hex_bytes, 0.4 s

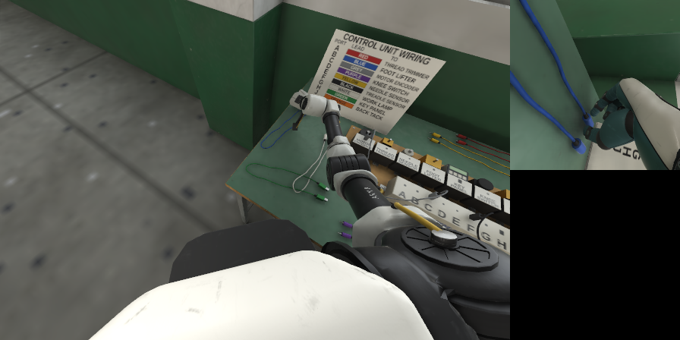R 241 598 679, 49 72 49, -70 0 71, 8, tips 15 31 125, 15 64 125, 7 44 74, -9 40 66, -21 39 59. Base. Head -12 57. Camera 614, 1 88 47, 100 -1 0

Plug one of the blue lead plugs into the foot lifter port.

82780082B800800800E96800800800800800800800800800800800800800800800800800800800800
